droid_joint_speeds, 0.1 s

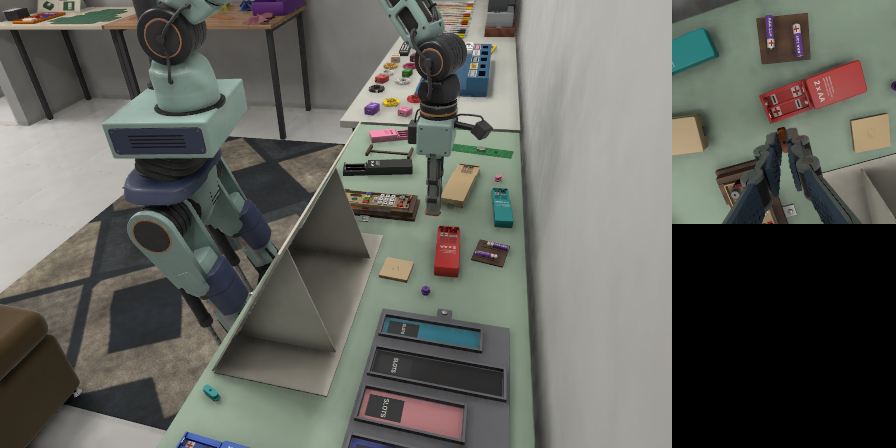R joints -1 48 -21 96 24 40 -21, 544 -133 82, 1 -1 -100, -20 -98 1, 9. Torso joints 417. Base. Camera 472 -951 588, -13 82 -56, 99 11 -6

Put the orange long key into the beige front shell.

[-0.32, -0.44, 0.09, 0.93, 0.05, -0.54, 0.08, 0.95, 0.000, 0.000, 0.000, 0.00]
